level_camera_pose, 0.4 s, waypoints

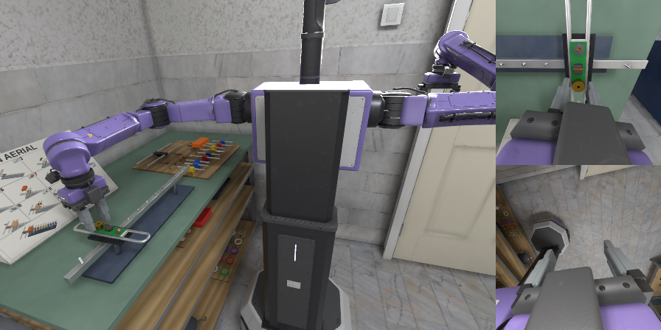R 685 249 896, 0 100 0, 96 0 -28, 94. L -436 410 510, 0 100 0, -44 0 -90, 33. Base. Camera 1315, -2 45 89, 100 5 0
R671562474500600500596500472094 L391603378500600500456500410033 B500500500

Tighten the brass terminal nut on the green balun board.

L391603378500600500461500408000
